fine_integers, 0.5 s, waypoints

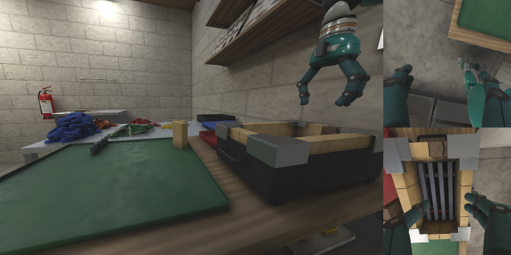R 350 -506 213, 0 2 -100, -98 19 0, 66, tips 0 -42 146, 12 41 147, -12 41 147. L 301 364 303, 0 0 -100, 0 -100 0, 126, tips 0 75 145, 12 -74 147, -12 -74 147. Base. Head -26 12. Camera 188 -40 209, 88 -43 -20, -43 -90 0
35044,-50590,21344,-19917,24113,225,6634,0,-4222,14576,1151,4110,14654,-1152,4135,14681,30089,36421,30287,31394,26,-60,12610,0,7514,14544,1152,-7407,14654,-1151,-7407,14654,0,0,0,-4490,2016

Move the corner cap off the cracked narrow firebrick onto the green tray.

28146,-59147,19957,-27061,15946,27,6670,0,-4253,14578,1152,4096,14657,-1152,4119,14684,30077,36416,30333,31401,29,-51,12610,0,7515,14544,1152,-7408,14653,-1152,-7408,14653,-14,-15,0,-4475,2014
